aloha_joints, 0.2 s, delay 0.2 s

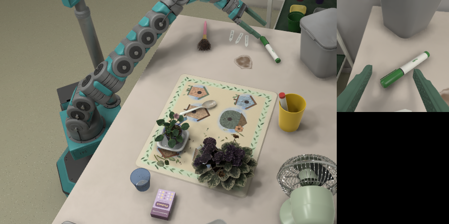R joints -62 17 -19 1 -21 28 -128, 175 800 819, 58 57 -58, 70 -71 0, 72. Torso joints 204. Camera 1307 101 1894, -63 15 -76, 35 93 -11
[-1.084, 0.303, -0.332, 0.016, -0.366, 0.484, -2.228, 0.90, 0.204]

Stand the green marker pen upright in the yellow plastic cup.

[-1.137, 0.348, -0.300, -0.029, -0.419, 0.532, -2.268, 0.90, 0.204]
